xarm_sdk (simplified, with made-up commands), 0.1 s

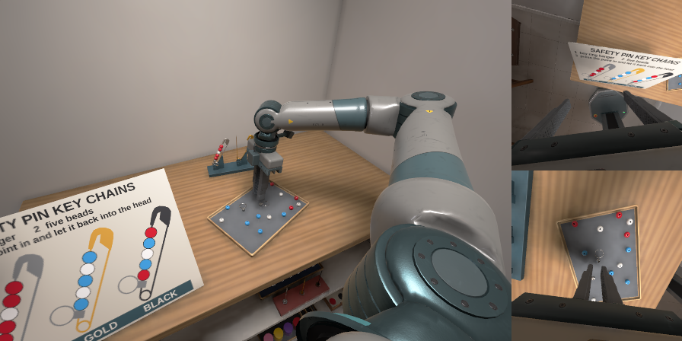R 489 -493 882, 4 11 -99, -94 34 0, 20. L 514 94 1172, 0 0 -100, 0 -100 0, 128. Base. Head -48 37. Camera 113 -67 1403, 54 -59 -60, -74 -67 0
right.set_servo_cartesian([489.0, -492.9, 881.8, -179.9, 6.6, -110.0])
right.set_gripper_position(130)
left.set_servo_cartesian([514.1, 94.2, 1171.7, -179.9, 0.1, 0.1])
left.set_gripper_position(850)
base.move(0.0, 0.0, 0.0)
head.move(-47.6, 36.9)

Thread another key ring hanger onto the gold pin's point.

right.set_servo_cartesian([485.9, -492.3, 862.4, -180.0, 6.9, -109.4])
left.set_servo_cartesian([514.1, 94.1, 1171.7, -180.0, 0.1, 0.1])
base.move(0.0, -0.1, 0.0)
